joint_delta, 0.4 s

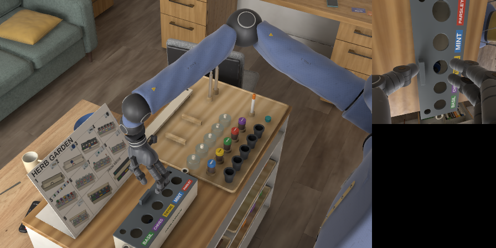R joints 110 5 -116 84 -70 36 -8, 751 112 170, -24 0 -97, -97 6 23, 53, tips 0 -39 176, 15 37 178, -15 37 178. Torso joints 666. Base. Camera 131 930 1407, 37 -63 -68, -86 -51 0

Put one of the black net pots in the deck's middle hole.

R492618534666510391713501t500500500i500500500m500500500 T502 B500500501
